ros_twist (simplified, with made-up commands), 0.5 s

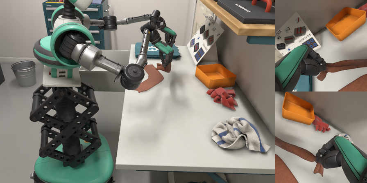R 538 -145 970, 0 0 -100, 84 -53 0, 0, tips 16 39 125, 22 52 126, 3 46 125, -12 47 122, -28 49 109. L 666 96 974, 1 0 -100, -100 10 -1, 0, tips 15 -39 125, 22 -52 126, 3 -47 125, -12 -47 122, -28 -49 110. Base. Camera 30 -1280 1520, 25 82 -51, 96 -28 2

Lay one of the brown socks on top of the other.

right_twist: {linear: {x: -0.108, y: 0.055, z: -0.140}, angular: {x: -0.04, y: -0.07, z: 0.00}}
right_gripper: {position: 0.000}
right_thumb: {thumb_x: 0.000, thumb_y: 0.000, thumb_z: 0.000}
right_index: {index_x: 0.000, index_y: 0.000, index_z: 0.000}
right_middle: {middle_x: 0.000, middle_y: 0.000, middle_z: 0.000}
right_ring: {ring_x: 0.000, ring_y: 0.000, ring_z: 0.000}
right_little: {little_x: 0.000, little_y: 0.000, little_z: 0.000}
left_twist: {linear: {x: -0.108, y: 0.055, z: -0.142}, angular: {x: -0.02, y: -0.09, z: -0.02}}
left_gripper: {position: 0.000}
left_thumb: {thumb_x: 0.000, thumb_y: 0.000, thumb_z: 0.000}
left_index: {index_x: 0.000, index_y: 0.000, index_z: 0.000}
left_middle: {middle_x: 0.000, middle_y: 0.000, middle_z: 0.000}
left_ring: {ring_x: 0.000, ring_y: 0.000, ring_z: 0.000}
left_little: {little_x: 0.000, little_y: 0.000, little_z: 0.000}
cmd_vel: {linear: {x: 0.000, y: 0.000}, angular: {z: 0.000}}
